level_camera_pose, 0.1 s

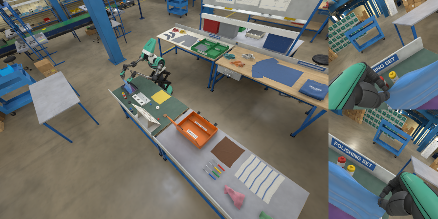R -893 1459 1938, -2 96 -27, -69 -21 -69, 0, tips 15 46 123, 16 61 125, 7 45 63, -10 43 56, -22 42 51. L -765 1451 1786, -27 96 2, 77 20 60, 0, tips 15 -40 125, 16 -54 126, 6 -45 63, -10 -43 56, -22 -42 51. Base. Camera 1656, -9 78 62, 99 12 0
R277865734498596473431479431000t500500500i500500500m500500500r500500500l500500500 L309863697473596502577520560000t500500500i500500500m500500500r500500500l500500500 B500500500

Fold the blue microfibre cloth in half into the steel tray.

R279868737499597474431481430000t501506498i501494498m500499500l501499501 L311866699474597503578519560000t501490497i501509497
